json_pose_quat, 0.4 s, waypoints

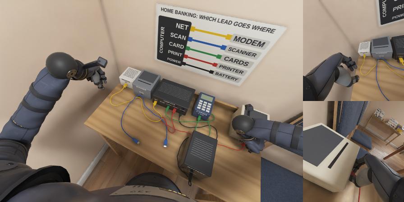R 395 -416 41, 15 -6 -99, -34 -94 0, 11, tips 15 34 124, 24 60 125, 7 61 125, -10 43 56, -22 41 51. L 482 287 257, 4 -13 -99, -96 -27 0, 20, tips 15 -30 125, 24 -64 125, 6 -64 125, -10 -40 66, -22 -40 59. Base. Head 9 54. Camera 122 11 685, 58 9 -81, 15 -99 0
{"right": {"position": [0.395, -0.416, 0.041], "rotation": [0.015, 0.982, -0.171, 0.080], "gripper": 0.011, "thumb": [0.015, 0.034, 0.124], "index": [0.024, 0.060, 0.125], "middle": [0.007, 0.061, 0.125], "ring": [-0.010, 0.043, 0.056], "little": [-0.022, 0.041, 0.051]}, "left": {"position": [0.482, 0.287, 0.257], "rotation": [0.042, 0.794, -0.604, 0.054], "gripper": 0.020, "thumb": [0.015, -0.030, 0.125], "index": [0.024, -0.064, 0.125], "middle": [0.006, -0.064, 0.125], "ring": [-0.010, -0.040, 0.066], "little": [-0.022, -0.040, 0.059]}, "base": [0.000, 0.000, 0.000], "head": [0.150, 0.950]}

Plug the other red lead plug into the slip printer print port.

{"right": {"position": [0.400, -0.416, 0.040], "rotation": [0.015, 0.981, -0.175, 0.081], "gripper": 0.000, "thumb": [0.018, 0.058, 0.115], "index": [0.022, 0.048, 0.120], "middle": [0.006, 0.049, 0.119], "little": [-0.022, 0.042, 0.051]}, "left": {"position": [0.483, 0.287, 0.257], "ring": [-0.010, -0.040, 0.065]}, "head": [0.148, 0.950]}
